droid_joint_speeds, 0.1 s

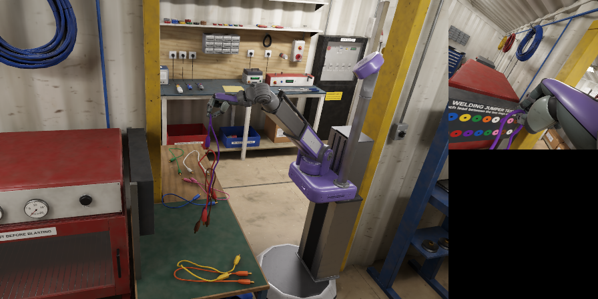R joints -31 127 272 -51 -78 52, 762 246 662, 52 -12 -84, 72 -47 51, 0, tips 14 41 122, 22 51 120, 7 52 124, -8 29 64, -17 31 56. Torso joints 703. Base. Camera 1098 1494 1157, -28 -85 -45, -96 28 8

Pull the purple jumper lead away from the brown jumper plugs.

[-0.07, 0.15, 0.043, -0.35, 0.26, -0.10, 1.00, 0.000, 0.000, 0.000, 0.000, 0.000, 0.000, 0.000, 0.000, 0.000, 0.000, 0.000, 0.000, 0.000, 0.000, 0.000, 0.000, 0.000, 0.000, 0.00]
